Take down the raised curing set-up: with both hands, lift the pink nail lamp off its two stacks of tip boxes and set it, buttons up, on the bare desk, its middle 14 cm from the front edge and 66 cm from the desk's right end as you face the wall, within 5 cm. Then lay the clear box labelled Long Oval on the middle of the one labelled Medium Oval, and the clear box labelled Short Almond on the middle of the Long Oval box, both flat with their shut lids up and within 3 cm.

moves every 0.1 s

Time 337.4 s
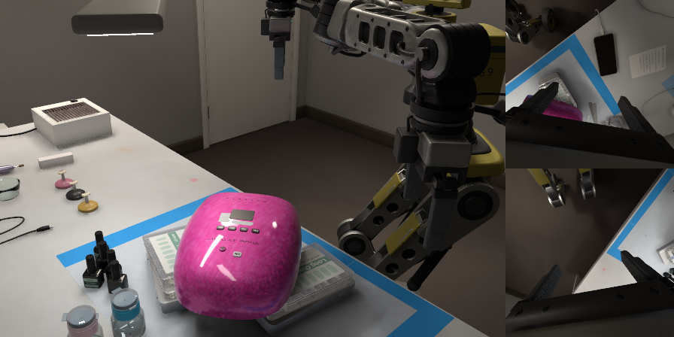C526 R517571530500600500491500400110e540528597 L554581381500600500490500400110e538529451

hold
R500502500 L500502500
R500507500e500507500 L500507500e500507500
R500514500e500515500 L500514500e500515500
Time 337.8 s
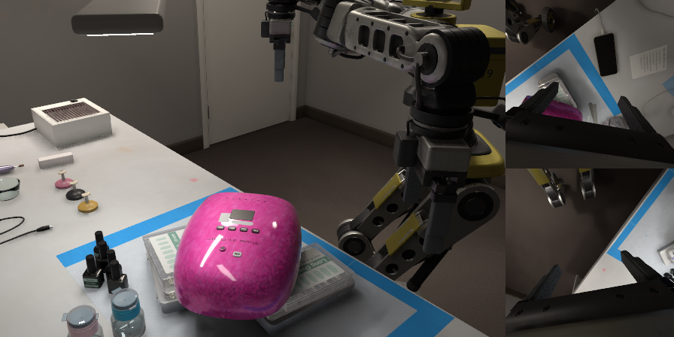C526 R517573530500600500491500400110e540529597 L554584381500600500490500400110e538530451

R500520500e500521500 L500520500e500521500
R500525500e499523500 L500525500e500523500
R500527500e499524501 L500527500e499524500
R499524500e500522500 L500524500e500522500
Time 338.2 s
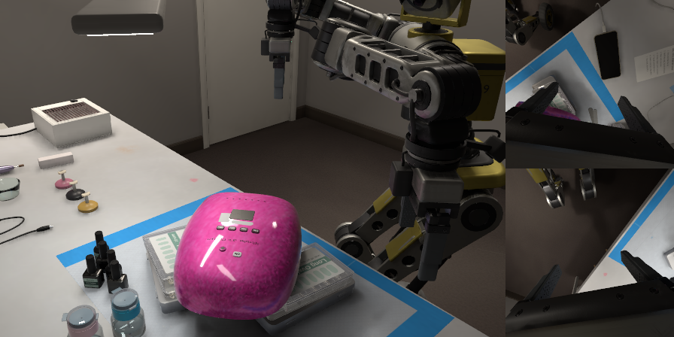C526 R517584530500600500491500400110e540538597 L554594381500600500490500400110e537540451

R500522500e500522500 L500522500e500522500
R500521500e500522500 L500521500e500522500
R500521500e500521500 L500521500e500521500
R500521500e500521500 L500521500e500520500
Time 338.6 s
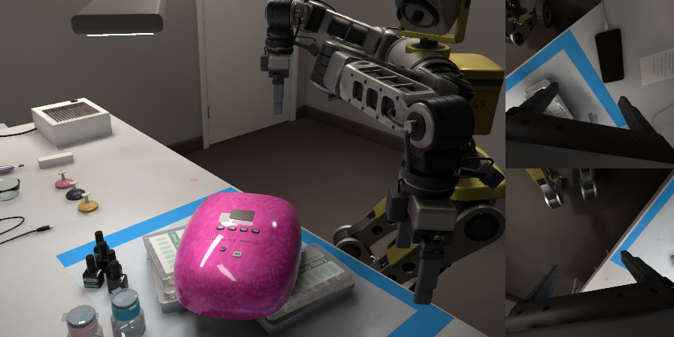C526 R517593530500600500491500400110e540548597 L554603381500600500490500400110e537549451

R500520500e500520500 L500520500e500520500
R500519500e500519500 L499519500e500520500
R500519500e500519500 L500519500e500519500
R500519500e500519500 L500519500e500519500
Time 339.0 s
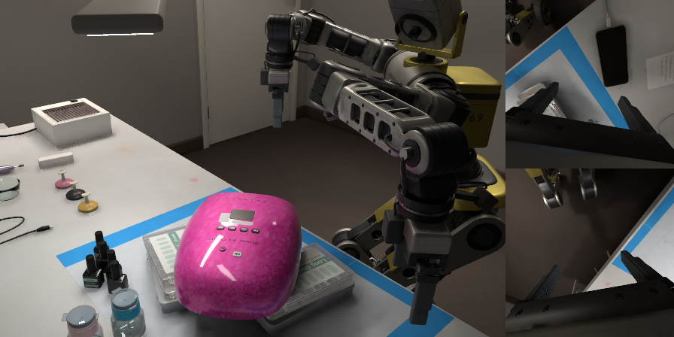C526 R517601530500600500491500400110e540556597 L554612381500600500490500400110e537557451

R500516500e501518500 L500515500e501518500
R500509500e501513499 L500509500e501514500
hold
hold
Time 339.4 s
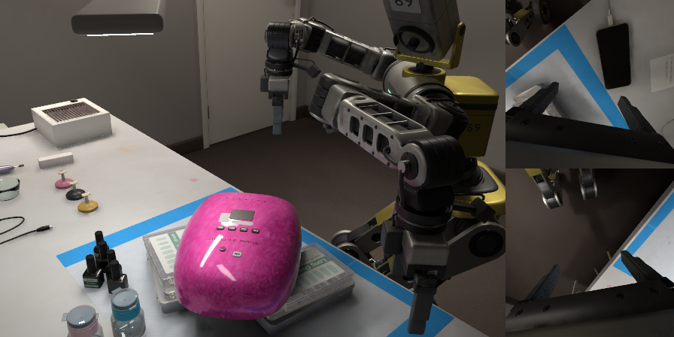C526 R517604530500600500491500400110e540561597 L554615381500600500490500400110e538563451

hold
hold
hold
R499499500499501500460 L501498502499500500460
R498497499497503499460 L502495505497500499460
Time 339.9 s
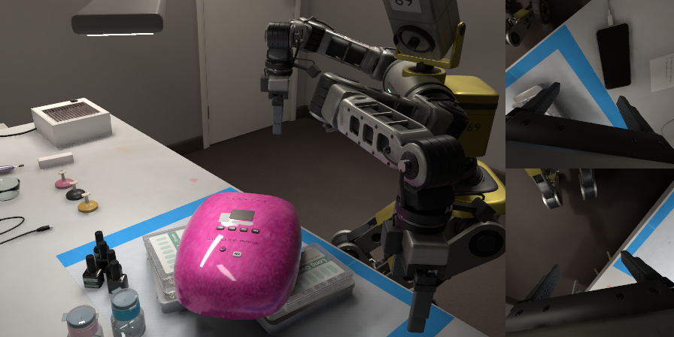C526 R517604530500600500490500400105e540561597 L554615381500600500490500400090e537563451

R495491497494507499460 L503486512494500497462
R493487494490511498478 L506479519491499496500
R490483491486514497500 L509471527489498495500
R487482489484517496500 L512467533488498495500
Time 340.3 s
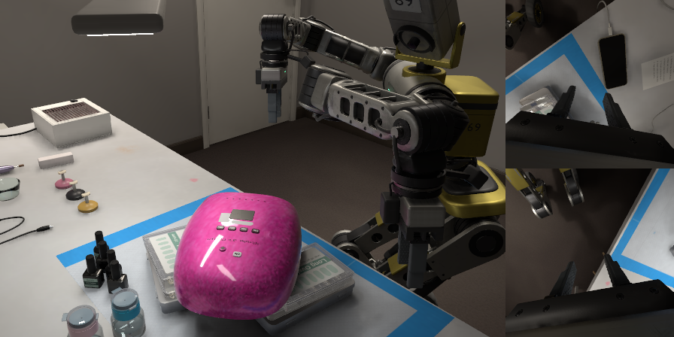C526 R514600528502599489478489403052e540562600 L556608387504599489491490401052e533561464

R485485488484519495500 L513466538489499495500
R485488486484519494500 L513468541490499496500
R484492484485519494500 L513471543491499497500
R484496483485520493500 L513473544491498498500
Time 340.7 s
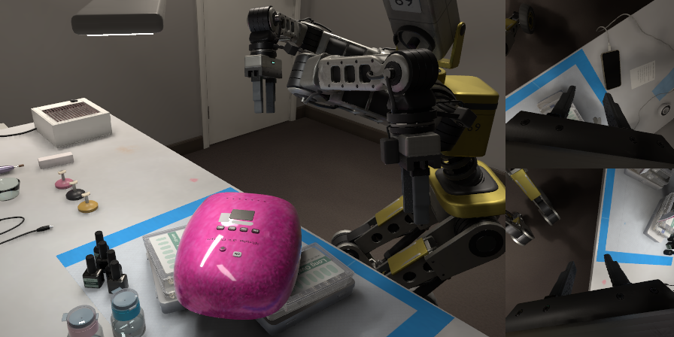C526 R507594521502593463449469420052e539564602 L563592406510595471492472404052e530561485

R484500481486520493500 L512476546491498498500
R484503480486520492500 L510479548492499499500
R484507478487521492500 L506484549492499500500e503523544
R484510476487521491500 L502488549490499501500e500541535
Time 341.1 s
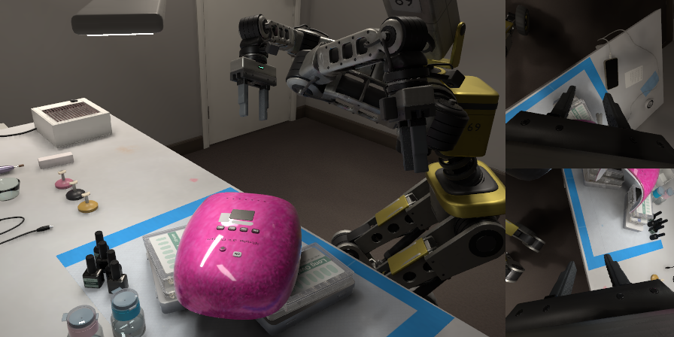C526 R501594514499584446427463443052e538569602 L567584423511591460493461408052e531567505

R485512474487521491500 L492496547488499502500e499559530
R486514473487521491500e498509497 L483503544487500503500e502569522
R488515471488521491500e497510493 L473511536485502504500e505581512
R489516469488521491500 L465517527482503505500e514587503
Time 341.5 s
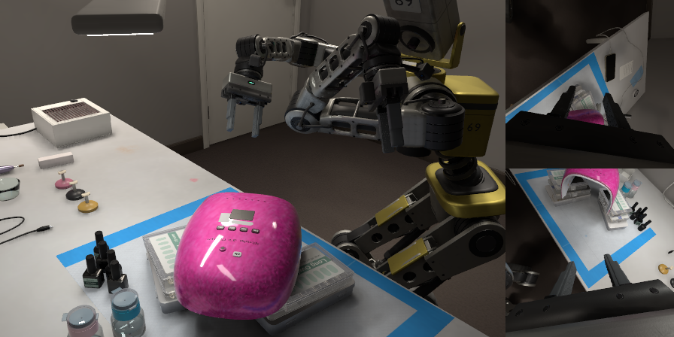C526 R494600502490572432408468480052e537574599 L561584444507581441495441419052e532595515

R490516468488521491500 L457522516480504506500e525588500
R493514469488521491500 L453524508478505508500e535585493
R495512470488520492500 L451525500476506509500e544581485
R497511472489518493500 L450525496475508510500e553575477
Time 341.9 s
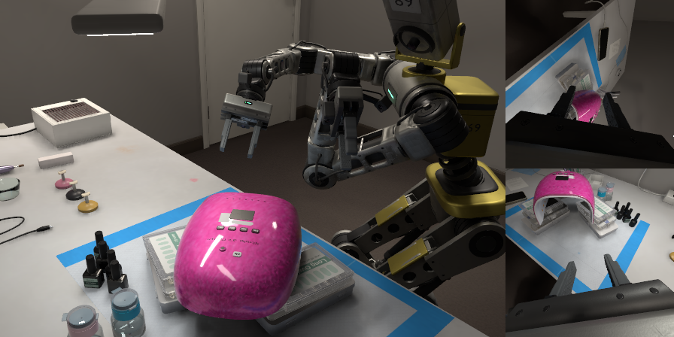C526 R491607488476562425403479514052e536578594 L542593448494557418499418443052e546631513

R498508475490516494500 L449524493472510510500e560568468
R499506478491514495500 L449522491470511511500
R500504483494511497500 L451521490470511511500
R501502488496507498500 L456519491472511511500
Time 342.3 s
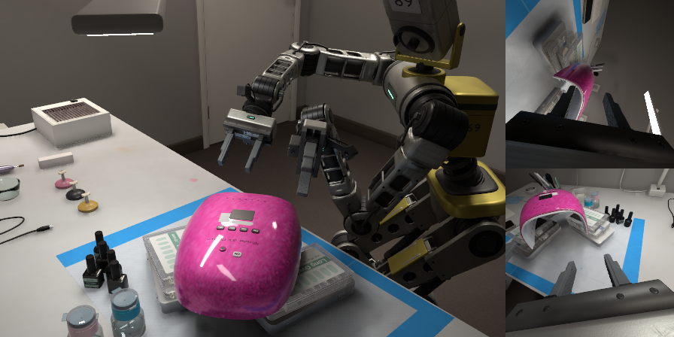C526 R490609479465554424407489535052e537576587 L522602445476517404507402481052e571655497

R500502494497504499500 L466515493479510508500
R499501497498502499500 L476511495486507505500
L488506497492504503500
R500500499 L495503498
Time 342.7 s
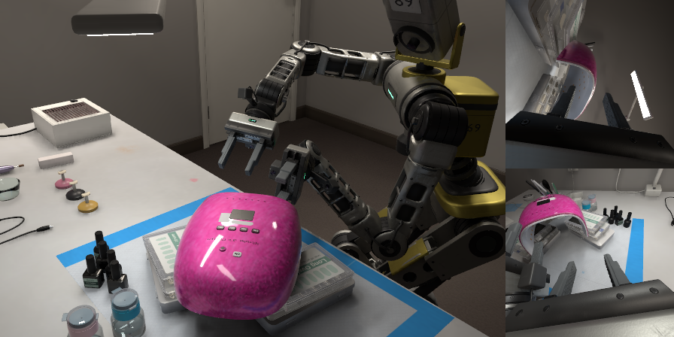C526 R490610477463553423408491539052e537576586 L511607443466493406516401502052e582660484

R500501500
L499500499
hold
L500500499499500500500
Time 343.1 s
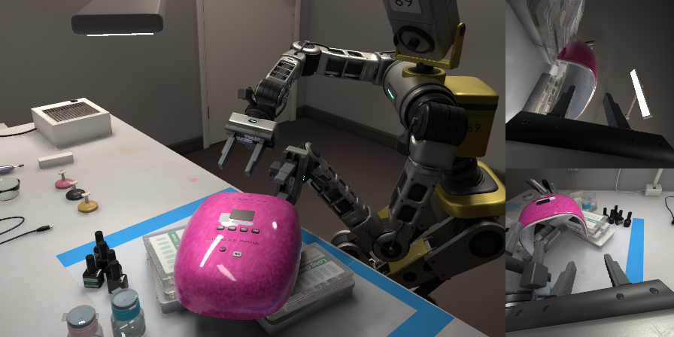C526 R490610477463553424408491539052e537576586 L511607443465492407516401502052e582660484

hold
hold
L500500499
L499499496
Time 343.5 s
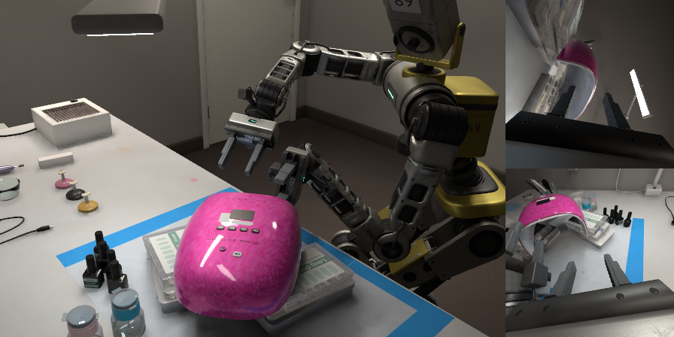C526 R490610477463553424408491539052e537576586 L511607443465491407516401503052e582660483

L498498491500501500500
L496497485
L495496480501501500500e496498486
L493496477
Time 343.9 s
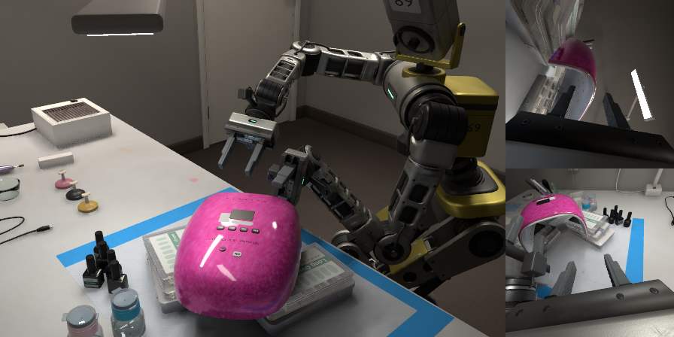C526 R490610477463553424408491539052e537576586 L509606437464492407516401503052e581660480

L492497477500501500500
L492498477
L492498478
L492498479
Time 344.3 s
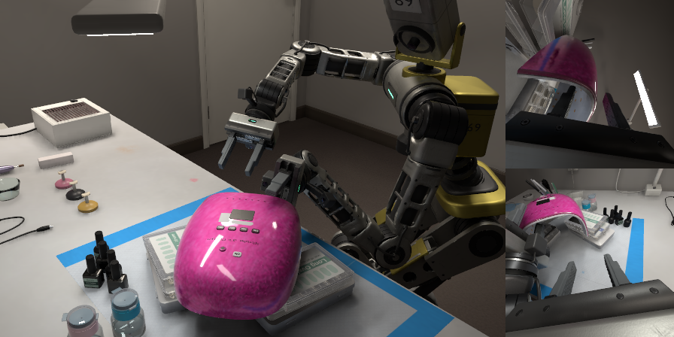C526 R490610477463553424408491539052e537576586 L506605427463492407516401503052e579659475

L493498482
L494499485500500499482
L496499490
L498500495
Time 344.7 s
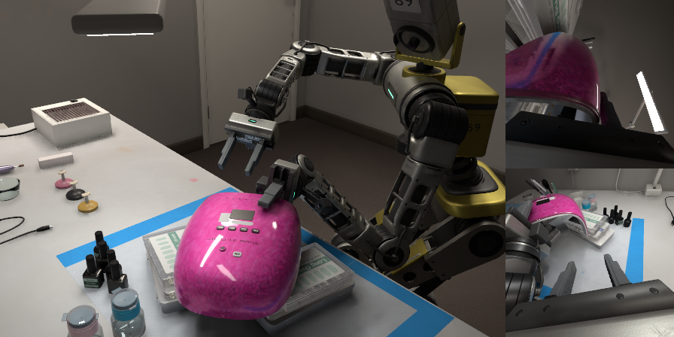C526 R490610477463553424408491539052e537576586 L503604420464492407515401503034e577657472

hold
L500500500
L500500500500500500466
hold
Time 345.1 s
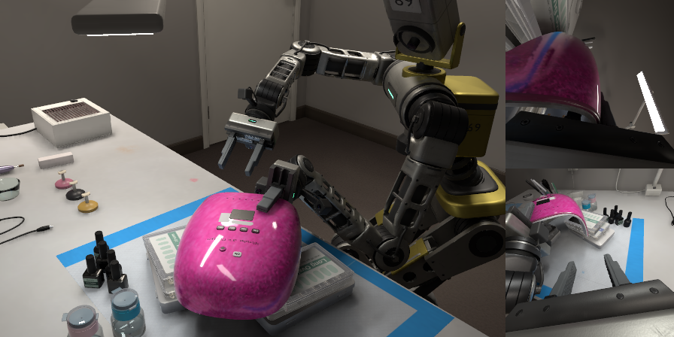C526 R490610477463553424408491539052e537576586 L503604420463492407515401503020e576657471

hold
hold
hold
hold
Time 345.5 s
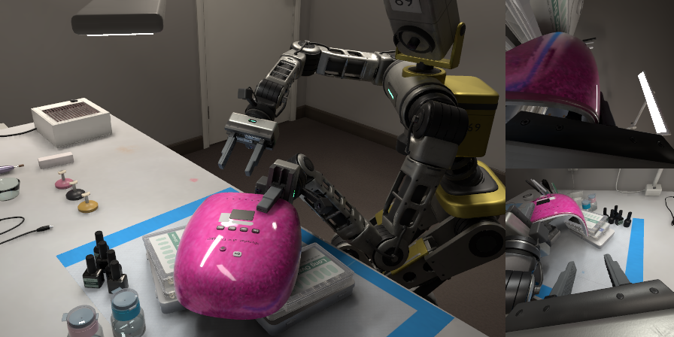C526 R490610477463553424408491539052e537576586 L503604420463493407514401501020e576657472

L500500501499500501500
L501500502500500500500
L502500505500501500500e503501498
L504500508499502500500
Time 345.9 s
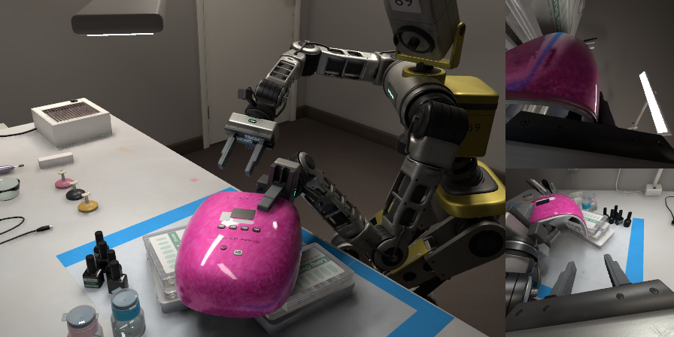C526 R490610477463553424408491539052e537576586 L504604421462495408513401500020e576657472

L506500513499503501500
L507500517499504501500
R501500500 L508500520499505501500
R502501498 L508500521499505501500
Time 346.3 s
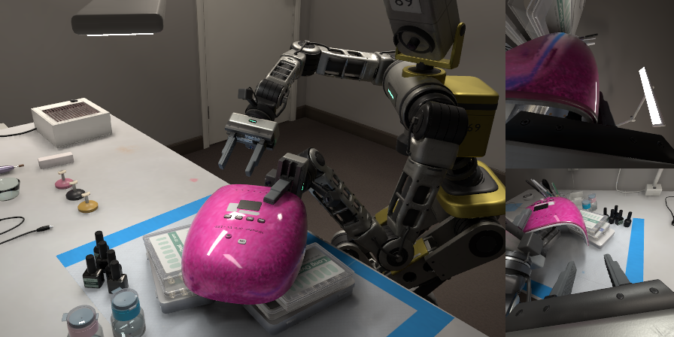C526 R490610477463553424408492539052e537576586 L506605427457495410513401500020e580659474

R503504496 L509499521499504501500
R504507493 L509499521499504501500e512503504
R503510489 L508499521499505501500
R499512485 L508499519499505501500
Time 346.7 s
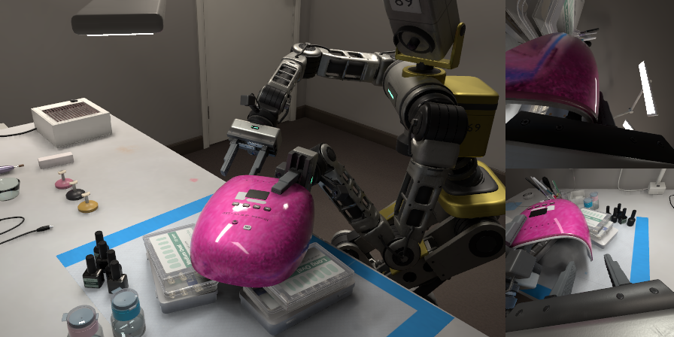C526 R491613473463553423408491539052e537577583 L510605438450494413513401499020e585660476

R495513483 L507499517500504501500
R493512483 L506499514500503501500
R493510485 L504499509
R494508488500501500482 L502499505
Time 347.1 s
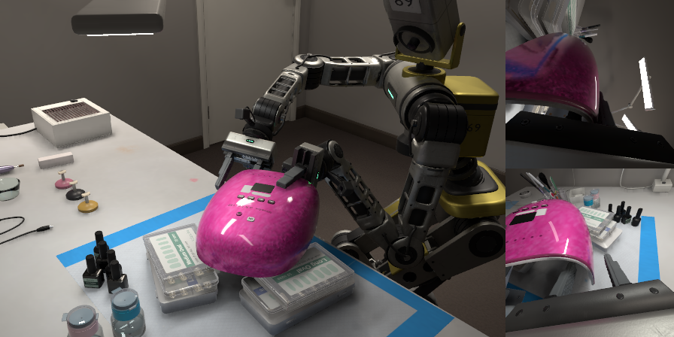C526 R489618466463553424408492539052e538582575 L512605443447494415513401498020e589661479

R497505492
R498502496500500501500 L500499501500501501500
R499501499 L500499500
hold
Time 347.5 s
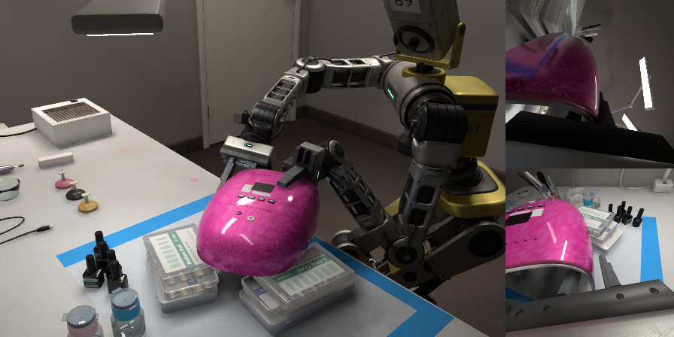C526 R488619465462553424408491539034e539584571 L513605443447495416513401498020e589661479

hold
R500500500500500500466
hold
hold
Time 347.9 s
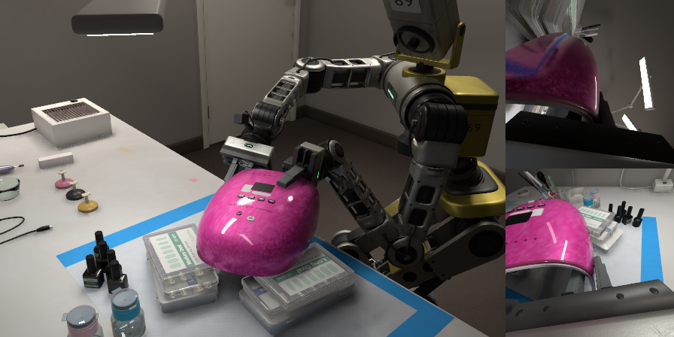C526 R488620464462553424408491539018e539584571 L513605443447495416513401498020e589661479

hold
hold
R500498501 L500497500499500502500
R500496501 L500495500498500503500
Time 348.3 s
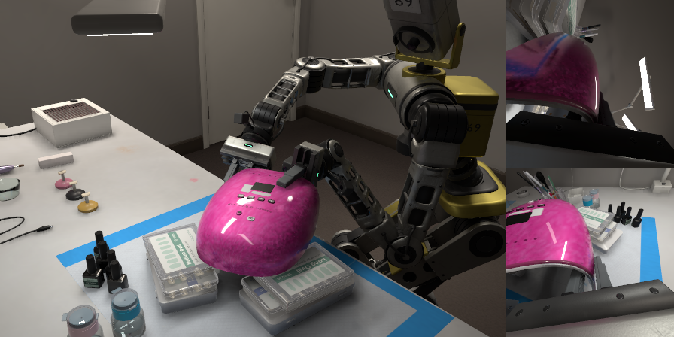C526 R488619464462553424409490539018e539584571 L512604443447495415513401498020e589661479

R501491501 L500489500
R502486501 L501484500
R502484501 L501481500
R501485501 L500483500
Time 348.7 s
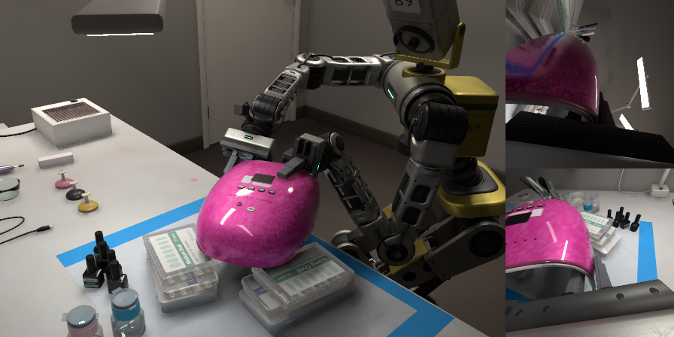C526 R488614464461552424409490540018e539581572 L512599443447495415513401498020e584661480

R501489501 L500486500e493498493
R501493501 L500490499e498499493
Le502500494
hold
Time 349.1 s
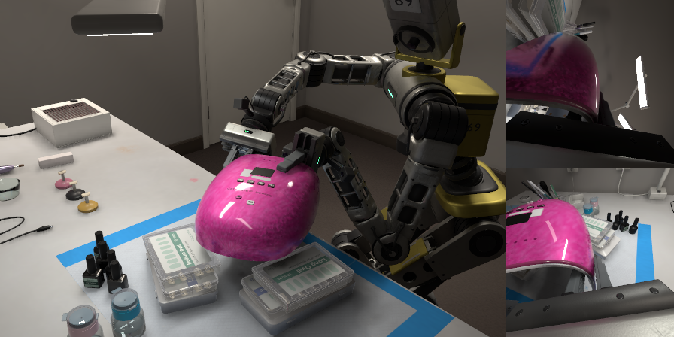C526 R487611464461552424409490540018e540580571 L512597443447495415513401498020e581659480

hold
L501497500
hold
hold
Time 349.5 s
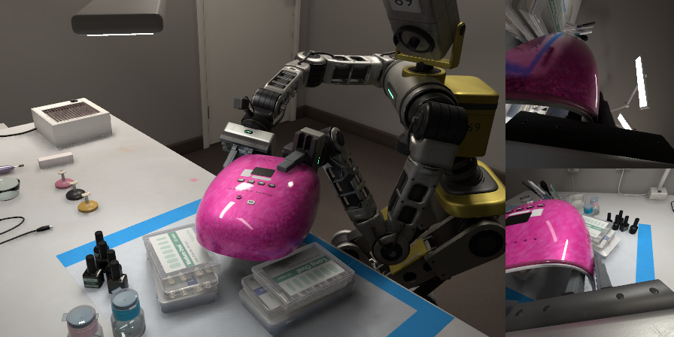C526 R487611464461552424409490540018e539580571 L512597443447495415513401498020e581659480

L500497500498501503500
hold
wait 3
R501500503 L499497502
R499499507500500498500 L497496505498502503500
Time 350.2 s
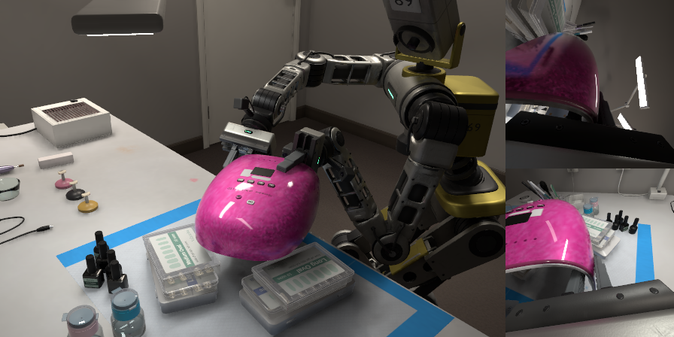C526 R487611465461552424409490540018e539580572 L512597443447495415513401498020e581659480

R495498515500502498500 L491495511498504503500
R491496524500505499500 L486493518498506503500
R487496534500507499500 L479493526498509503500
R484496541500508499500 L475493532498510503500
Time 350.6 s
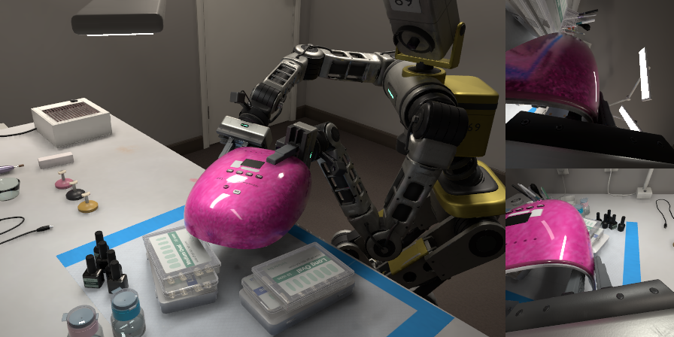C526 R483610474455552427412490547018e538576579 L506595450441495420513401497020e577659483

R481498545500509498500 L471495536498511503500e489497506
R480500547500509498500 L469497538498512503500e490497505
R480502548500510498500 L468500539499512503500e492497506
R480503548500510498500 L467501539499513503500e493497506
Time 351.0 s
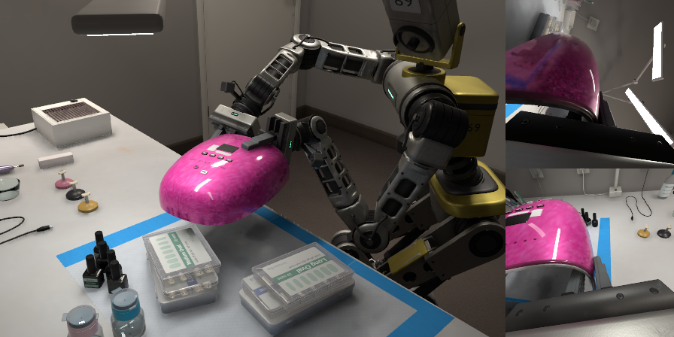C526 R474610493444552435421490560018e537572593 L494595466429495429513401495020e571656488

R480504548500510498500 L467501539499513503500e492497505
R480504547500510499500 L466501540498513503500e491496505
R481505547499510499500 L467502540499512503500e491496504
R481508546499510498500 L467505539499512503500
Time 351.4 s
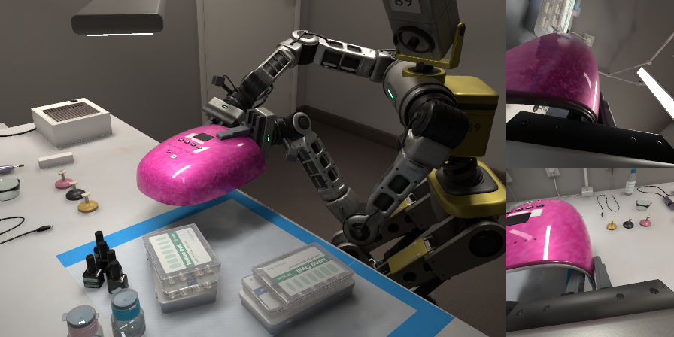C526 R466611511435552444431490571018e538572604 L482596481419494441512401493020e567654493

R481512543500509498500e503504522 L467509538499512503500
R481516542500509499500e503507520 L467513537499512503500
R482519541499509499500e502510518 L468516537499512503500
R482522541499509499500 L468519537500512503500
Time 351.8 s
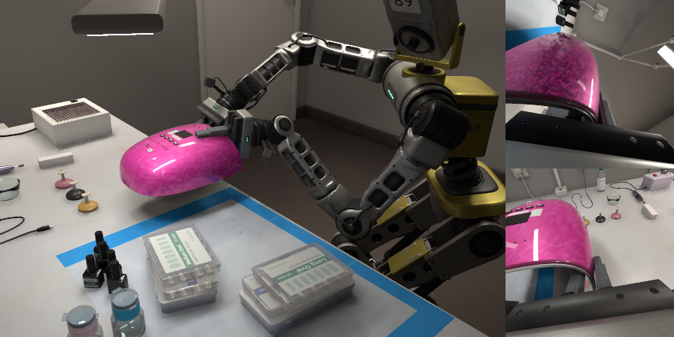C526 R457618531426552457445490583018e539575612 L466603500410495457510401491020e563652495

R482522540499509499500 L468520536500511503500
R482523538499508499500 L468521535500511503500
R483522535499508499500 L470520533500510503500
R486521531499507499500 L474519529500509503500e490494498
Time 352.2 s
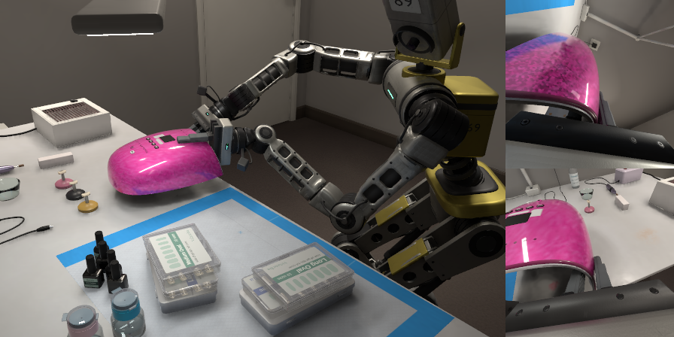C526 R449627547421552469458490590018e539582617 L453612515405495471509401489020e560649497

R490520522499504499500 L481518521500507503500
R494519513499502499500 L487517513500505503500
R498516506 L493514506
R500512502e500503501 L497510502
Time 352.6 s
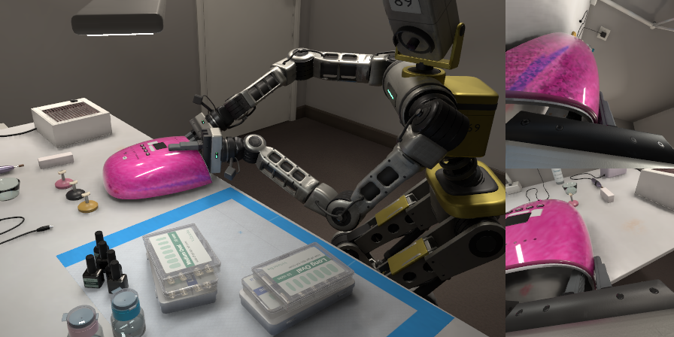C526 R445635555419552474464490593018e539588618 L447621522403495478508401489020e558648498

R501507499 L500505499
R502503498 L500501498
R502501499
hold
hold
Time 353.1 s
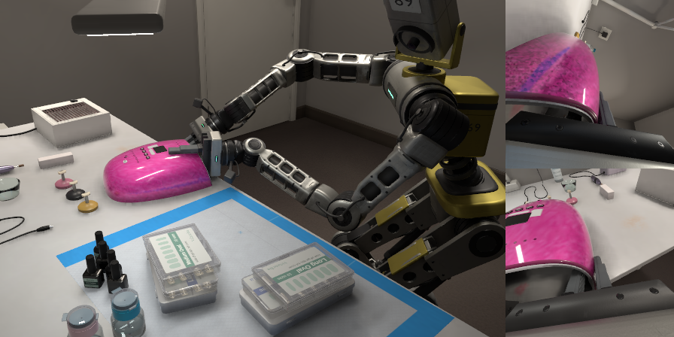C526 R445637555419553474464490593018e539588618 L447623522403495478508401489020e559648498

R502501499499498500534 L500500498501501504533
hold
R501500498
hold
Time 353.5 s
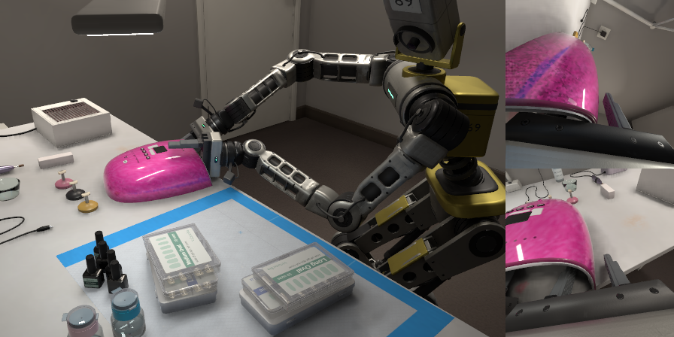C526 R445638555419552473463491593052e539589618 L447622522403493478510401488053e559649497

R501499499 L502501501
R502498500 L504501501
R505495502 L510501503
R510491503 L519502505
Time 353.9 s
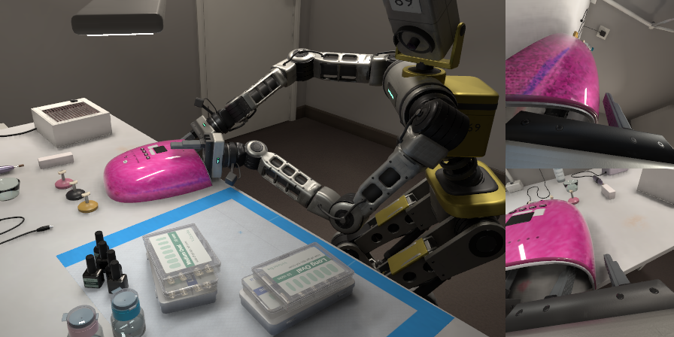C526 R446637555419552472463491592052e540588619 L449623522403492478511401488053e560650496

R516487505 L529502507
R520483507 L536503508e524513499
R521481508 L539500508500499500500e525512500
R521480507 L537496506502498500500e522510500
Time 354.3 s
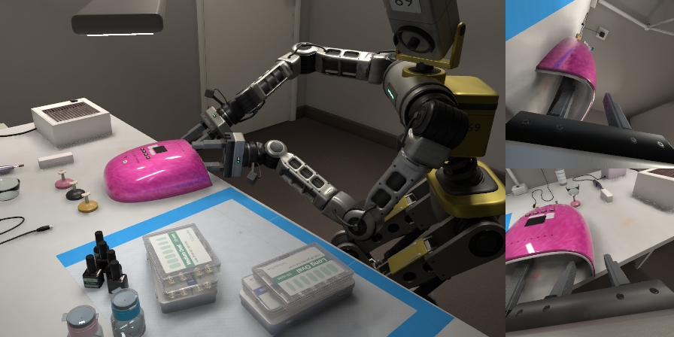C526 R454630558419552472463491592052e543584627 L464623525403492478511401488053e570655496

R520479506 L532486502504498501500e514506500
R518477506 L525473495507496502500e503501500
R516478505500500499540 L519463487510494502540e494497505
R513481505500500499540 L515457480512492502540e487493509
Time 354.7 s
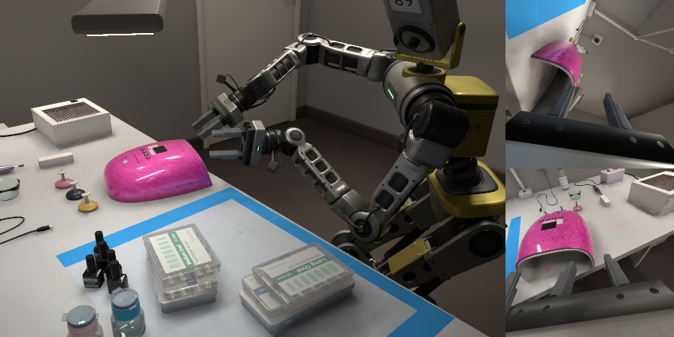C526 R462621560420552472463491592063e547578633 L475613523404493472514403479067e573656497

R509486503500500500540 L513457471512490501540e485491511
R505491502500500500518 L513461464512489499517e482489510
R502497501 L513468457512487497500e483488512
L514476452511485494500e484487514
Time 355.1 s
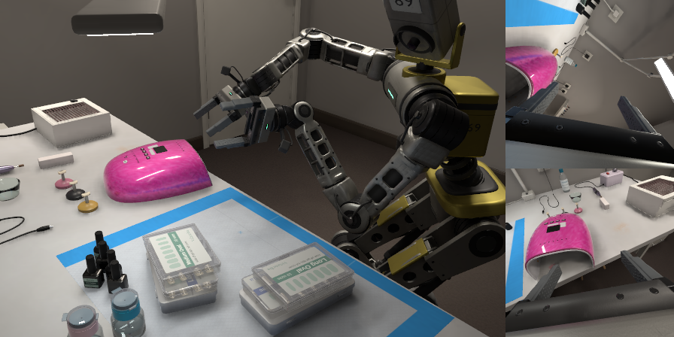C526 R465617561420553472463491592110e549575635 L481597509410500457517408465110e566652502

R500500500 L516484449511484492500e480486507
L517491446511484490500e475485498
L518497445511483487500e476484499
L521503446512483485500e479483503
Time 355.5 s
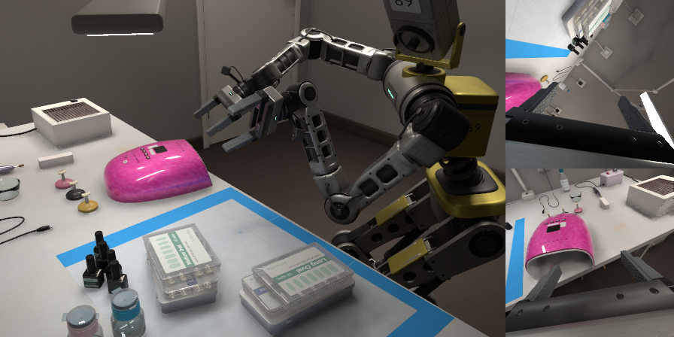C526 R465617561420553472463491592110e549575635 L487592486424521439513412454110e557645503

L524508447514483484500e481481510
L526512448516484482500
L528515451520485482500
L531515454524485483500e473468503
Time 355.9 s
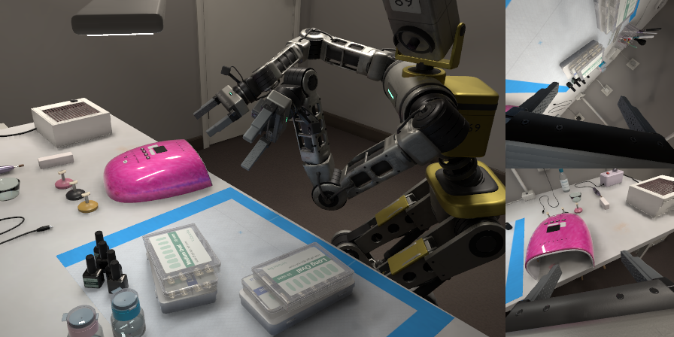C526 R465617561420553472463491592110e549575635 L498597464449554433504424436110e548636506

L533513456525485485500e474460511
L532510457525486489500e474454513
L531507457524486494500e473450503
L530504456522486500500e474451491
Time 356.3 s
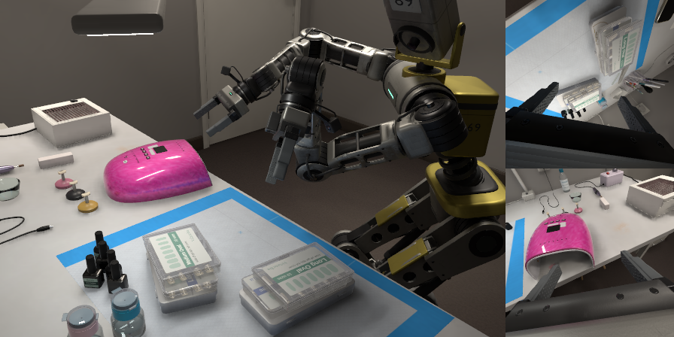C526 R465617561420553472463491592110e549575635 L511602445471583451509452413110e536618509

L532502457521485505500e476452480
L534504460521483510500e480452473
L534506463519482514500e484454474
L534508466515481515500e489453478
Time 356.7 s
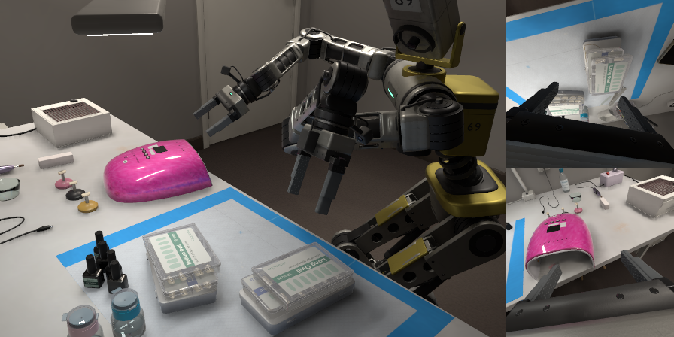C526 R465617561420553472463491592110e549575635 L525604429468591473533484407110e527597499

L528510472511483513500e494458482
L519510478506486509500e498470488
L510510484502491505500e500481494
L503509491500495501500e501491500
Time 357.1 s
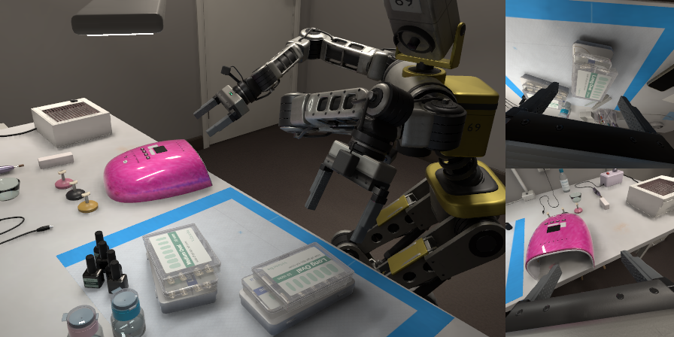C526 R465617561420553472463491592110e549575635 L533608419460589476552500414110e526583493

L499507496499498500500e501495505
L498504498e501495505
Le501494503
hold
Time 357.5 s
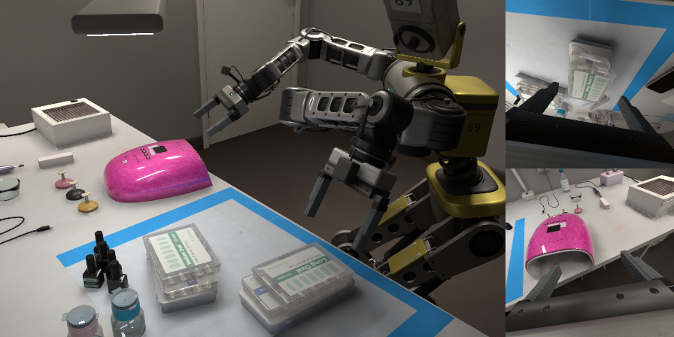C526 R465616561420553472463491592110e549575635 L533610418460588475553500415110e526581495

hold
L500500500
hold
L500501500
L499502500e501495502
